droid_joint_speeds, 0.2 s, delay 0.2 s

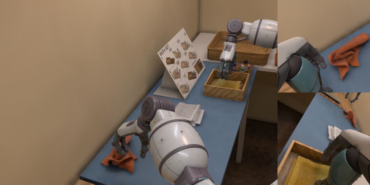R joints 24 63 5 90 99 -89 -77, 543 -572 913, 0 0 -100, 22 97 0, 52, tips 21 21 153, 30 94 155, 6 94 154. L joints 71 45 -56 106 37 -77 51, 759 193 941, 0 1 -100, -100 0 0, 52, tips 21 -22 153, 30 -94 155, 6 -94 155. Torso joints 499. Camera 343 943 1693, 38 -77 -50, -91 -40 -8

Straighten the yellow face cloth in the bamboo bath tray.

[0.08, -0.09, -0.16, -0.16, -0.07, -0.08, -0.37, 0.56, 0.000, 0.000, 0.000, 0.000, 0.000, 0.000, 0.000, 0.000, 0.000, 0.00, 0.00, 0.00, -0.01, 0.00, 0.00, 0.00, 0.56, 0.000, 0.000, 0.000, 0.000, 0.000, 0.000, 0.000, 0.000, 0.000, 0.000]
